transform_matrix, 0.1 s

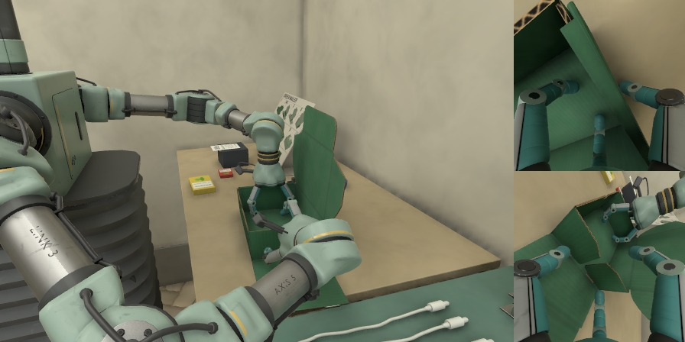R 515 -170 71, 12 89 -44, 89 10 45, 97, tips 0 -56 147, 48 28 147, -49 29 146. L 546 67 15, 0 2 -100, 11 99 2, 66, tips 0 41 143, 35 -21 143, -35 -20 143. Base. Camera 287 -734 441, 26 90 -34, 96 -28 -3
right matrix: -0.445 0.888 0.117 0.515 0.443 0.104 0.890 -0.170 0.778 0.448 -0.440 0.071; gripper: 0.097; thumb: 0.000 -0.056 0.147; index: 0.048 0.028 0.147; middle: -0.049 0.029 0.146
left matrix: -0.994 0.113 0.003 0.546 0.113 0.993 0.020 0.067 -0.001 0.020 -1.000 0.015; gripper: 0.066; thumb: 0.000 0.041 0.143; index: 0.035 -0.021 0.143; middle: -0.035 -0.020 0.143
base: 0.000 0.000 0.000

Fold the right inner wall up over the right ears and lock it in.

right matrix: -0.446 0.888 0.112 0.514 0.441 0.109 0.891 -0.178 0.779 0.447 -0.440 0.071; index: 0.049 0.028 0.147; middle: -0.049 0.028 0.146
left matrix: -0.993 0.116 0.004 0.544 0.116 0.993 0.038 0.070 0.000 0.038 -0.999 0.005; gripper: 0.068; thumb: 0.000 0.040 0.144; index: 0.042 -0.019 0.145; middle: -0.035 -0.020 0.144
